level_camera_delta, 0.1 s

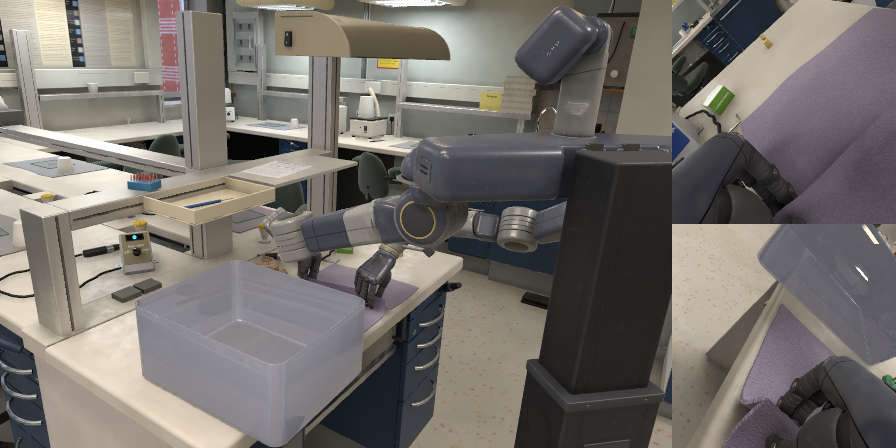R 118 629 1227, -11 99 7, -65 -1 -76, 5, tips 15 35 124, 21 57 125, 4 53 126, -13 50 122, -28 51 110. L -57 627 1350, 1 100 2, -59 2 -81, 4, tips 16 -28 124, 21 -48 125, 4 -47 125, -13 -47 121, -27 -49 109. Camera 650, 1 31 95, 100 -3 0

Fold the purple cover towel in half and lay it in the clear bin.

R500480500500500500495t501510497i500496499m500495498r500499500l500500500 L499481499500500500496t500487496i499507497m500503498r500500500l500500500
